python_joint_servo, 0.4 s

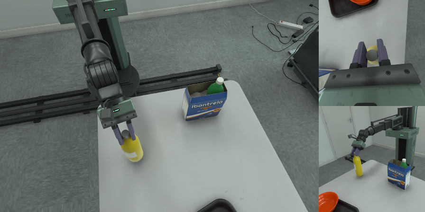R joints -11 110 178 0 -41 0, 862 152 227, 74 14 -66, 19 -98 1, 25. Torso joints 627. Camera 1066 220 711, -51 8 -86, 19 98 -2
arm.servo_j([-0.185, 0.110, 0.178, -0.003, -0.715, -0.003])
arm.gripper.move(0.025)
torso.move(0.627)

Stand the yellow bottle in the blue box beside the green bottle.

arm.gripper.move(0.000)
torso.move(0.675)
